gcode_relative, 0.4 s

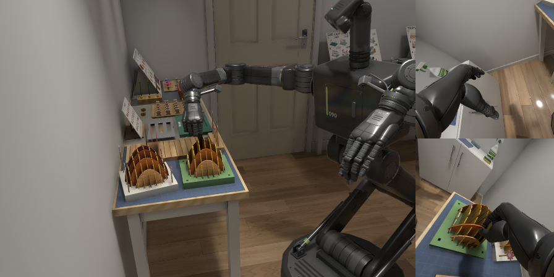R 516 -280 122, 3 12 -99, 46 88 12, 0, tips 16 41 124, 17 53 125, 7 45 63, -10 43 56, -22 42 51. L 384 301 230, 0 0 -100, -100 0 0, 96, tips 15 12 123, 21 -106 124, 4 -106 125, -13 -107 122, -28 -104 102. Base. Camera 1027 755 629, -43 -81 -40, -87 49 -5

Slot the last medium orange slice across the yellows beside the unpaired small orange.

T1 G91 G1 X0.1 Y0.0 Z-2.4
T1 M100 (thumb) -0.2 -1.4 0.5
T1 M100 (index) -0.3 1.8 1.3
